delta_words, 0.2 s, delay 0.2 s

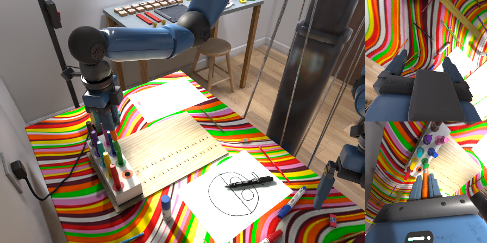R -188 472 515, 2 100 5, 20 -5 98, 17. L 315 463 256, -15 94 -31, -91 0 42, 94. Base. Camera 711, 0 67 74, 100 0 0

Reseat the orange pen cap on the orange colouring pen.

R right 2 down 13 away 7 close 17 L left 1 tipaway 0 B500500500
